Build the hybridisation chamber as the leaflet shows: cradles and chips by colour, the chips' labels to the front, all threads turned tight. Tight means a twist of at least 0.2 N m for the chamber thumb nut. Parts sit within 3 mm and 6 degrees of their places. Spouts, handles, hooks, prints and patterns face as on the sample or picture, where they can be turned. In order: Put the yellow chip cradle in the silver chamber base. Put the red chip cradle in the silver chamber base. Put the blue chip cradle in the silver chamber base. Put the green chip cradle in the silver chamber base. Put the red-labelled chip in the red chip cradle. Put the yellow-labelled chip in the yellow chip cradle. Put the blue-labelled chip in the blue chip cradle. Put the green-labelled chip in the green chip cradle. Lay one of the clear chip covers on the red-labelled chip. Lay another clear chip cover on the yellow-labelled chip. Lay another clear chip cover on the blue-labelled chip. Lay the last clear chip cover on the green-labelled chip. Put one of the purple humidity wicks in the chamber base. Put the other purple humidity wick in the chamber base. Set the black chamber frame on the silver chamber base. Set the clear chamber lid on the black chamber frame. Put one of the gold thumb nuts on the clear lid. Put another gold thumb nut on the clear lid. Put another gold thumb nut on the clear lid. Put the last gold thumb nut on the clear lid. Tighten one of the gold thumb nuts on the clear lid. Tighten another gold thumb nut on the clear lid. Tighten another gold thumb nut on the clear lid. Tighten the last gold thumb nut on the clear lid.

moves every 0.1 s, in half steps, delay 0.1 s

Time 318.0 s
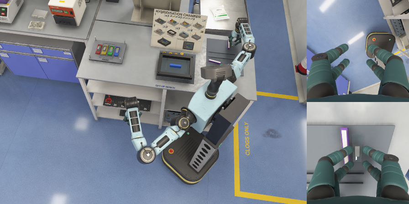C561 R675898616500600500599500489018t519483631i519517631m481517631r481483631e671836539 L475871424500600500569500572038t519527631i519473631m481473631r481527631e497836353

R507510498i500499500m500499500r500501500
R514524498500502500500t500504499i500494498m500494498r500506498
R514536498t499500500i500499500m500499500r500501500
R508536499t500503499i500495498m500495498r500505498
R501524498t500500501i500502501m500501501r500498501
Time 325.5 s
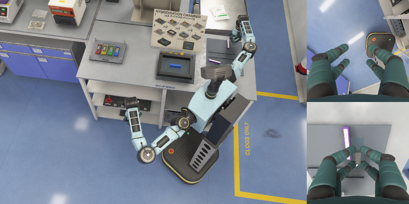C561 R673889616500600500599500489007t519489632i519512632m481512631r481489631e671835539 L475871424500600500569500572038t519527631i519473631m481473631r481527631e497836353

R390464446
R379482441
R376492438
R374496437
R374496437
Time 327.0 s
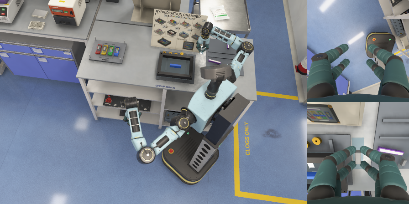C561 R601882582500600500599500489007t519489632i519512632m481512631r481489631e667838543 L474871423500600500569500572038t519527631i519473631m481473631r481527631e497836353

R490508493
hold
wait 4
R503498500
hold
R503500500
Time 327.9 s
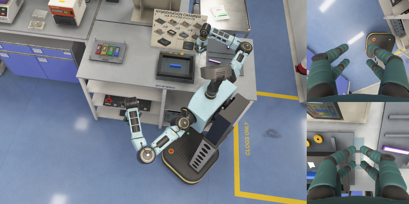C561 R599884581500600500599500489007t519489632i519512632m481512631r481489631e665839544 L475871423500600500569500572038t519527631i519473631m481473631r481527631e497836353

R503500500
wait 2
B502501500
B506506498
B513512496
B520518494
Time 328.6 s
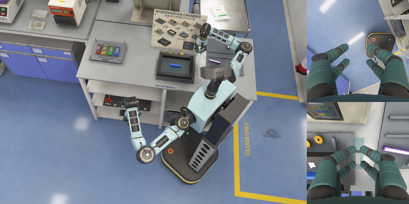C561 R598884582499600500599501489007t519489632i519512632m481512631r481489631e664839544 L473871424500600500569501572038t519527631i519473631m481473631r481527631e495836353

B527523492
B533529490
B538534489
B542537487
B545540486
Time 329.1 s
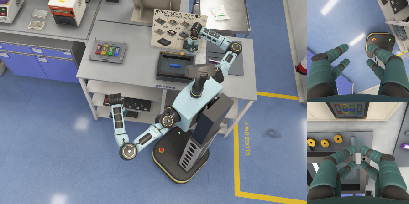C561 R580884583499600500599501486007t519489632i519512632m481512631r481489631e647839542 L449871430500600500572500570038t519527631i519473631m481473631r481527631e472836358

B548542485
B551544485
B552545485
B551545485
B550544485
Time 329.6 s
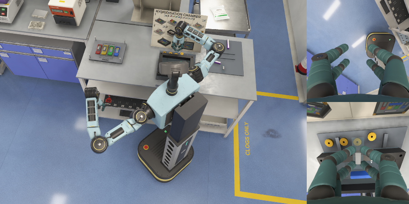C561 R552884586500600500598500480007t519489632i519512632m481512631r481489631e617839542 L413871441500600500576500565038t519527631i519473631m481473631r481527631e432836367

B548542485
B545539486
B541536488
B537533489
B532528490
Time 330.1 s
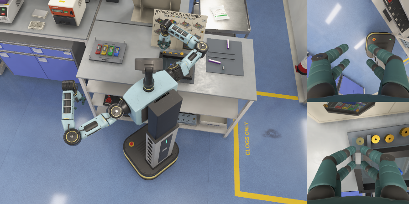C561 R527884590500600500597500475007t519489632i519512632m481512631r481489631e589839542 L380871452500600500579500561038t519527631i519473631m481473631r481527631e395836378

B526523492
B519517494
B512511496
B505505499
hold
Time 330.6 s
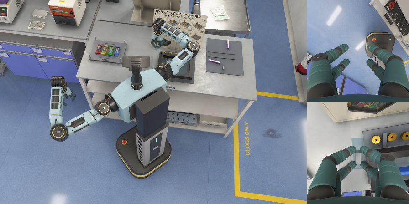C561 R516884592500600500596500472007t519489632i519512632m481512631r481489631e575839543 L365871458500600500581500559038t519527631i519473631m481473631r481527631e376836385

hold
hold
hold
hold
hold
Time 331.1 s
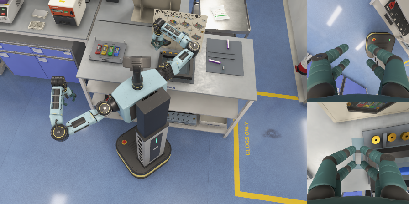C561 R516884592500600500596500472007t519489632i519512632m481512631r481489631e575839543 L366871458500600500580500559038t519527631i519473631m481473631r481527631e376836385

hold
R494498498
R481500498
R464500498
R448500498
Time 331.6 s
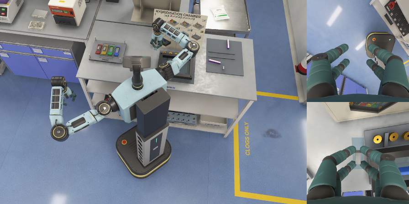C561 R514884592500600500596500472007t519489632i519512632m481512631r481489631e574840544 L366871458500600500581500559038t519527631i519473631m481473631r481527631e376836385

R426502499500498500500
R404502497500496500500
R387504497500496500500
R375502496500494500500
R371502495502492501500e395516543
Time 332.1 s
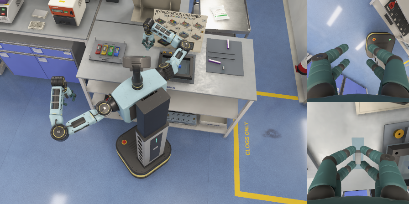C561 R496885592500600499597500474007t519489632i519512632m481512631r481489631e561848552 L366871458500600500581500559038t519527631i519473631m481473631r481527631e376836385

R371502495502492501500e391504538
R371502495502492501500e393488532
R372502496502492501500e388486525
R371502498502492501500
R371502498502492501500
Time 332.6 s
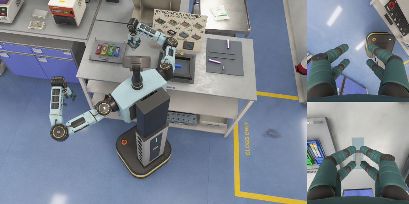C561 R468885591500600499598499480007t519489632i519512632m481512631r481489631e538849560 L366871458500600500581500559038t519527631i519473631m481473631r481527631e376836385

R372506496502494501500
R375512496502494501500
R392528496503494502500
R416542499
R448548498
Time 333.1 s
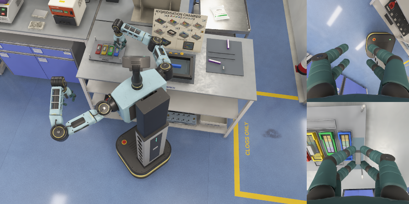C561 R441888591501600499599499485007t519489632i519512632m481512631r481489631e511847559 L366871458500600500581500559038t519527631i519473631m481473631r481527631e376836385

R477544500
R496530499
hold
hold
hold
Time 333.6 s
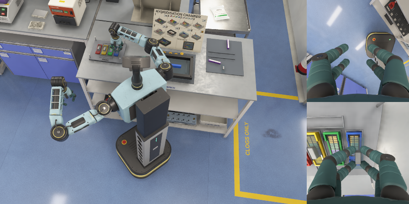C561 R436895591500600500599500485007t519489632i519512632m481512631r481489631e505849557 L366871458500600500581500559038t519527631i519473631m481473631r481527631e376836385

hold
hold
hold
R504500501
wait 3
R500500500
R496500502503500500500
R493502502506500499500
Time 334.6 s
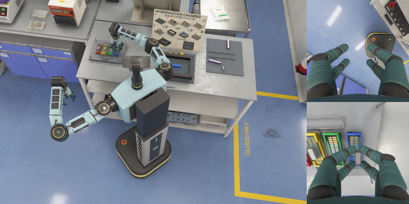C561 R436896591500600500599500485007t519489632i519512632m481512631r481489631e505849557 L366871458500600500581500559038t519527631i519473631m481473631r481527631e376836385

R492504501508500499500
R493508500
R496510499506498499500
R500512500
R501510498
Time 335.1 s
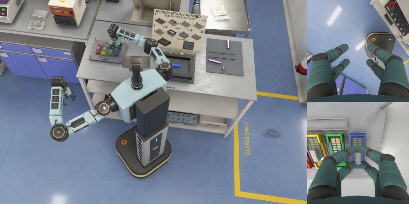C561 R434897591501600505599500486007t519489632i519512632m481512631r481489631e504849557 L366871458500600500581500559038t519527631i519473631m481473631r481527631e376836385

R502508497
hold
R502504497497502500500
R503504500494502501500
R503506500492500501500
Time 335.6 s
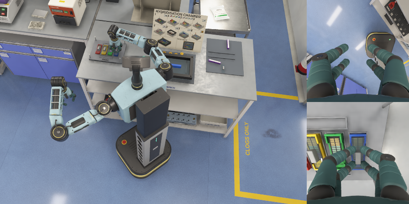C561 R434899591501600504599500486007t519489632i519512632m481512631r481489631e503850556 L366871458500600500581500559038t519527631i519473631m481473631r481527631e376836385

R504508501492500501500
R503506500
hold
hold
hold
hold
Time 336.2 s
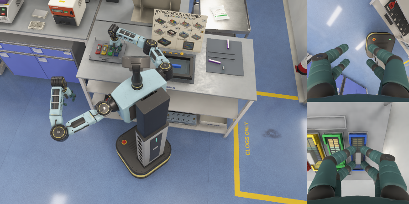C561 R434900591501600500599499485007t519489631i519512632m481512631r481489631e502850556 L366871458500600500581500559038t519527631i519473631m481473631r481527631e376836385

Ri500490496r500508496
Rt500504498i500493497m500494497r500505497
Rt500499499i500499499m500500499r500500499
Rt500495500i500503500m500503500r500496500
R503500500t500495500i500504500m500504500r500495500
Rt500495500i500505500m500504500r500495500
Rt500498500i500505500m500502500r500497500
Ri500503500r500499500
Rt500501500i500501500
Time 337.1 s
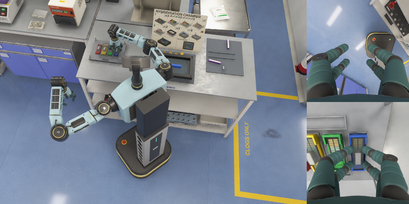C561 R434900591501600500599499485017t519483631i519516631m481516631r481483631e502850556 L366871458500600500581500559038t519527631i519473631m481473631r481527631e376836385

Ri500499500r500501500
hold
R503498500
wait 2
R503482500t500499500i500501500m500501500r500499500
R506464499
R517438498
R536424495
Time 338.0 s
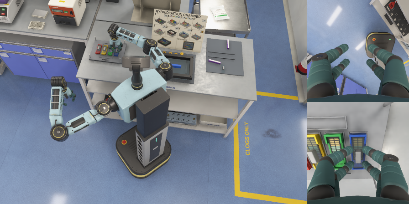C561 R434898591501600500599499485017t519483631i519517631m481517631r481484631e502849556 L366871458500600500581500559038t519527631i519473631m481473631r481527631e376836385

R572434494
R606454493
R630476491
R638490490
R641498489
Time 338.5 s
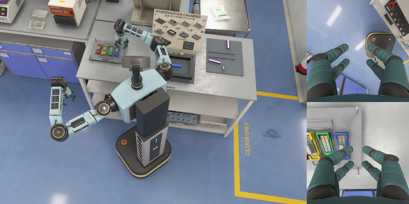C561 R449886590500600501599500485018t519483631i519517631m481517631r481483631e519847561 L366871458500600500581500559038t519527631i519473631m481473631r481527631e376836385

R641500489
R642500488
R642500488
R641500489
R641500489
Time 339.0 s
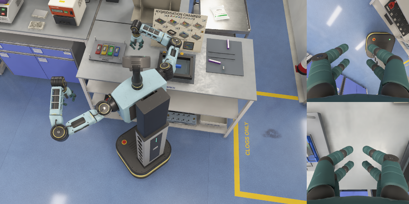C561 R479886588500600501599500486018t519483631i519517631m481517631r481483631e548847558 L366871458500600500581500559038t519527631i519473631m481473631r481527631e376836385

R640500488
R640500488
R640500488
R640498488
R640498488
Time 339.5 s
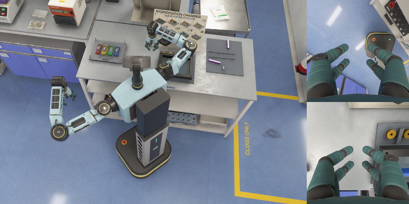C561 R508886587500600501599500486018t519483631i519517631m481517631r481483631e573840545 L366871458500600500581500559038t519527631i519473631m481473631r481527631e376836385

R640498488
R638498487
R638498487
R637498486500498500500
R637498486
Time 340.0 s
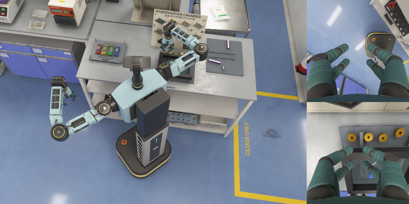C561 R538886585500600500599500486018t519483631i519517631m481517631r481483631e587826526 L366871458500600500581500559038t519527631i519473631m481473631r481527631e376836385

R637498486
R638498484
R639498483e513484440
R637498481e510492450
R637500479
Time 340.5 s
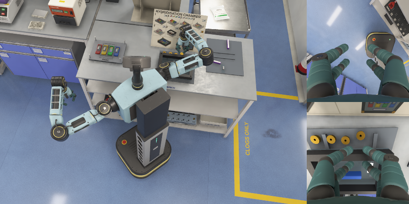C561 R567886582499600500599501486018t519483631i519517631m481517631r481483631e592818510 L366871458500600500581500559038t519527631i519473631m481473631r481527631e376836385

R635500477
R635498477
R635498475
R635498472
R633500468
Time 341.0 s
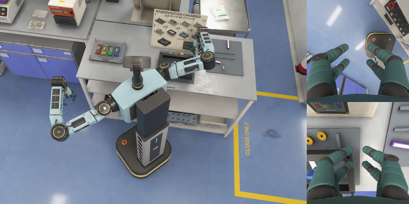C561 R596886578499600500599501486018t519483631i519517631m481517631r481483631e593818502 L366871458500600500581500559038t519527631i519473631m481473631r481527631e376836385

R632498462e506518489
R630498455e506520492
R626498447
R622500439
R618504434
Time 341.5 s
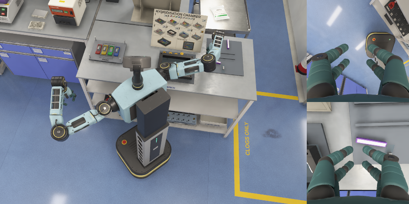C561 R625886570499600500599501486018t519483631i519517631m481517631r481483631e594821500 L366871458500600500581500559038t519527631i519473631m481473631r481527631e376836385

R612512432
R592534442
R568554456
R539560475
R518550489
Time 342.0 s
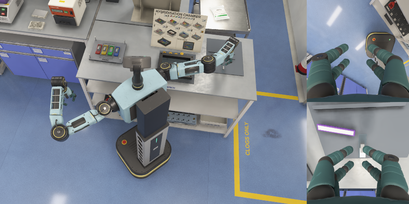C561 R647891557499600501599501486018t519483631i519517631m481517631r481483631e595826501 L366871458500600500581500559038t519527631i519473631m481473631r481527631e376836385

R504532498
hold
hold
hold
hold
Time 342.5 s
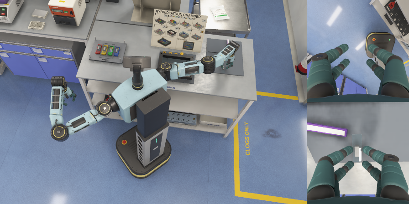C561 R649898556500600500599500486018t519483631i519517631m481517631r481483631e595829503 L366871458500600500581500559038t519527631i519473631m481473631r481527631e376836385

hold
hold
R496498499
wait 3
R498516499
R498532499
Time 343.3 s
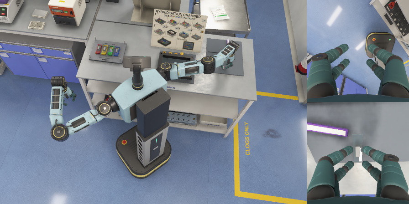C561 R649898556500600500599500486018t519483631i519517631m481517631r481483631e595829502 L366871458500600500581500559038t519527631i519473631m481473631r481527631e376836385

R498542499
R500542500
R500528500
hold
hold
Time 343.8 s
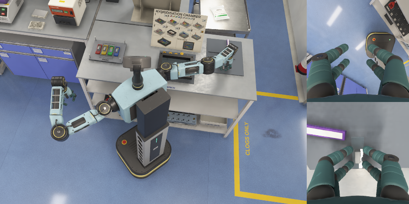C561 R649905556500600500599500486018t519483631i519517631m481517631r481483631e595832504 L366871458500600500581500559038t519527631i519473631m481473631r481527631e376836385

Rt500505500i500495500m500495500r500504500
R498500499
Rt500505500i500495500r500504500
Rt500506500i500501500m500501500r500505500
Rr500505500
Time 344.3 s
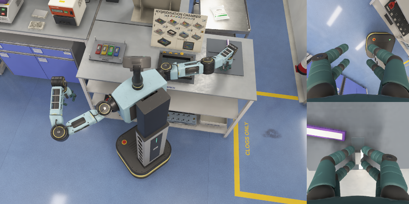C561 R649905556500600500599500486011t519487631i519514631m481514631r481486631e595832504 L366871458500600500581500559038t519527631i519473631m481473631r481527631e376836385

Rt500500499r500505500
Rt500498500r500505500
Rt500498500r500505500
Rt500502500i500497499m500497499r500502499
Rt500506498i500492497m500492497r500506497
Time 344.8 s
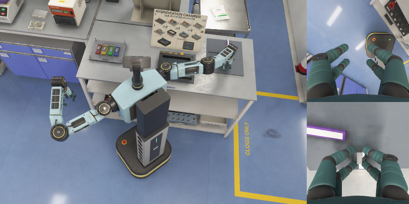C561 R648905556500600500599500486012t519488631i519516631m481516631r481492631e595832504 L366871458500600500581500559038t519527631i519473631m481473631r481527631e376836385

Ri500490497m500491497r500507497
Rr500507497
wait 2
R500494500
R500484500
R500468500
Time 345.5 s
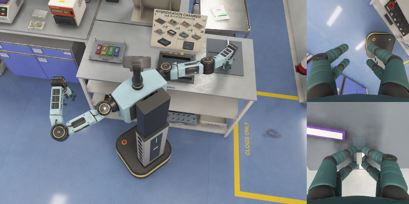C561 R649905556500600500599500486008t519491631i519514631m481515631r481491631e595832504 L366871458500600500581500559038t519527631i519473631m481473631r481527631e376836385

R500452497
R498430499
R498412499e499470492
R498404499e498468493
R498412499e497470498
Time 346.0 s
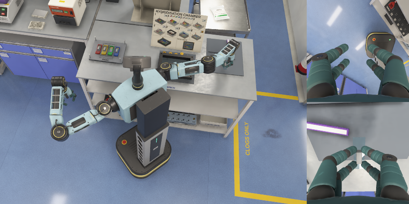C561 R649892556500600500599500486008t519491631i519514631m481515631r481491631e595827502 L366871458500600500581500559038t519527631i519473631m481473631r481527631e376836385

R500442497e497480500
R500476497
hold
hold
hold
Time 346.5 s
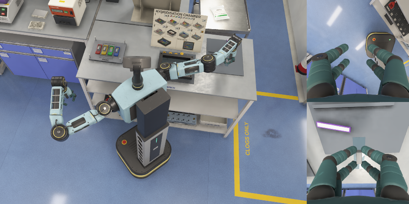C561 R649883556500600500599500486008t519491631i519514631m481515631r481491631e595823501 L366871458500600500581500559038t519527631i519473631m481473631r481527631e376836385

hold
B500500501
B504502510
B509505525
B512507534
R492496501498500499500 B510506529
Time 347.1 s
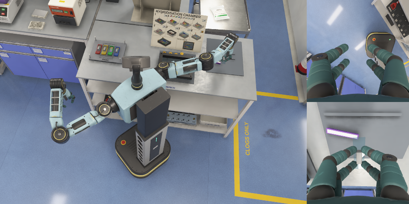C561 R641884564499600500600501491008t519491631i519514631m481515631r481491631e591824506 L364871452500600500577501563038t519527631i519473631m481473631r481527631e376836382

B505503514
hold
hold
R506502499
hold
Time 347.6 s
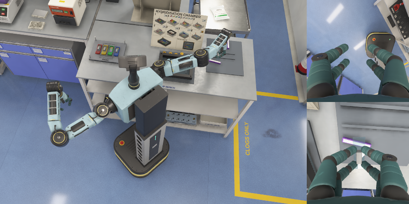C561 R634884571500600500600500495008t519491631i519514631m481515631r481491631e585824513 L361871449500600500575500566038t519527631i519473631m481473631r481527631e377836377

hold
hold
hold
hold
R490500503
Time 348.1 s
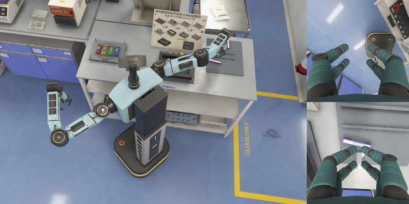C561 R634883571500600500600500495008t519491631i519514631m481515631r481491631e584824513 L361871449500600500575500566038t519527631i519473631m481473631r481527631e377836377

R476498509
R454498518
R433500525
R406502534
R385502538
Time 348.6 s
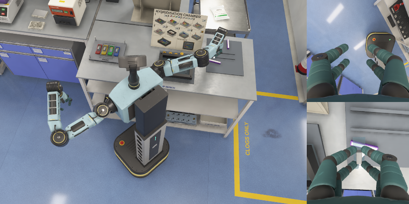C561 R625884575500600500600500495008t519491631i519514631m481515631r481491631e584822511 L361871449500600500575500566038t519527631i519473631m481473631r481527631e377836377

R370502539500502500500
R362502536e498486493
R359502531500502503500e497488498
R358500528e496490505
R359500523500502503500e495488514
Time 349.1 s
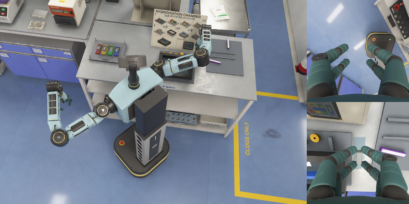C561 R598884582501600500600499494008t519491631i519514631m481515631r481491631e584817508 L361871449500600500575500566038t519527631i519473631m481473631r481527631e377836377

R359500521e494492521
R357502519e493496525
R355502518500502503500e492500537
R355502515e491504541
R356500514e490508550
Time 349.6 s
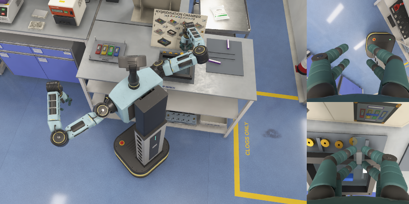C561 R567885587501600500600499493008t519491631i519514631m481515631r481491631e582815513 L361871449500600500575500566038t519527631i519473631m481473631r481527631e377836377

R356500511500502503500e488514556
R357500509e483520565
R357502509e478526571
R358502508502502501500e473538578
R357500507
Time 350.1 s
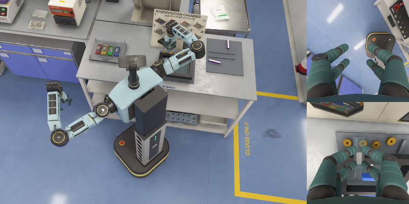C561 R537885589501600500600499492008t519491631i519514631m481515631r481491631e579818525 L361871449500600500575500566038t519527631i519473631m481473631r481527631e377836377

R358500505502502501500
R358500505
R359500503500504503500
R358500502
R358500502
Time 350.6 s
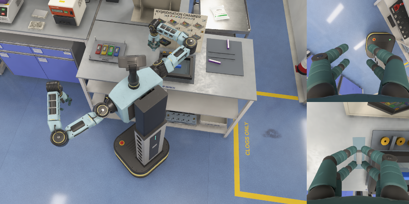C561 R506885591500600500599500490008t519491631i519514631m481515631r481491631e569831544 L361871449500600500575500566038t519527631i519473631m481473631r481527631e377836377

R358500502
R358500502500502500500
R358500502
R358500502502502501500
R358500502e369516536
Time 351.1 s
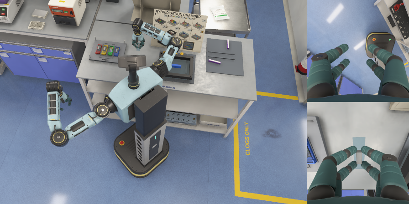C561 R475886592501600499599499488008t519491631i519514631m481515631r481491631e546848560 L360871449500600500575500566038t519527631i519473631m481473631r481527631e377836377

R359500501502502501500e371496528
R358500502
R359500503
R359502503
R362506503
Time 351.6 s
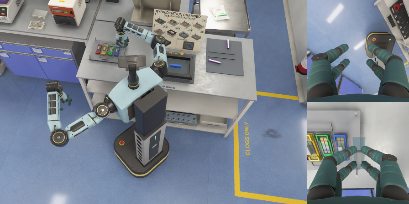C561 R445886593501600499599499487008t519491631i519514631m481515631r481491631e517849566 L360871449500600500575500566038t519527631i519473631m481473631r481527631e377837377

R376522504503502502500
R398538503
R433546502
R468546503
R490532503
